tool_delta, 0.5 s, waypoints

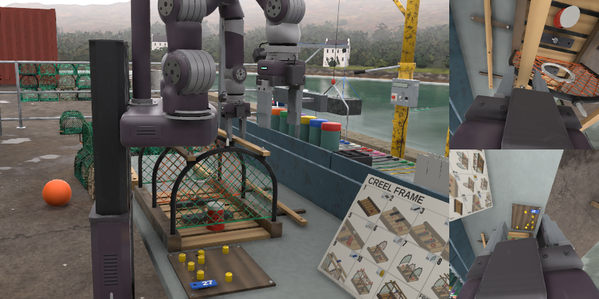R 117 138 939, 0 100 1, -78 0 -62, 74. L 46 299 1598, 3 100 2, -93 4 -37, 40. Base. Camera 591, 0 21 98, 100 -2 0

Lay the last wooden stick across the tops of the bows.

R500501500500500500500 L491479457500500500502 B500500500
